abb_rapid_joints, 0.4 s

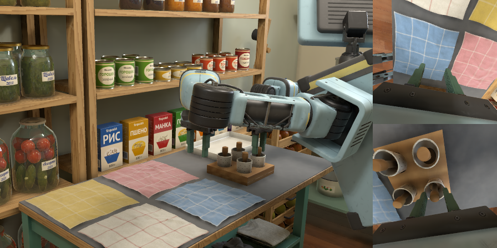R joints 111 16 -86 106 84 -93 88, 423 -4 93, 0 1 -100, 2 -100 -1, 40. L joints 136 66 -105 118 -83 88 -38, 443 323 156, 1 0 -100, 100 1 1, 49. Torso joints 392. Base. Camera -388 1320 575, 64 -73 -25, -74 -67 3
T_ROB_R: MoveAbsJ [110.7,15.7,-85.9,105.8,84.1,-93.1,88.4], vmax, fine, tool0;
T_ROB_R: g_MoveTo 39.8;
T_ROB_L: MoveAbsJ [136.4,65.6,-104.7,117.5,-82.6,88.2,-38.4], vmax, fine, tool0;
T_ROB_L: g_MoveTo 48.8;
Set_torso [392.3];
Set_base [0.0,0.0,0.0];

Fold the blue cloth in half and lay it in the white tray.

T_ROB_R: MoveAbsJ [113.8,15.7,-82.9,106.4,87.9,-96.5,86.6], vmax, fine, tool0;
T_ROB_L: MoveAbsJ [136.4,66.4,-104.7,117.8,-82.8,88.4,-38.9], vmax, fine, tool0;
Set_base [0.2,0.0,0.0];
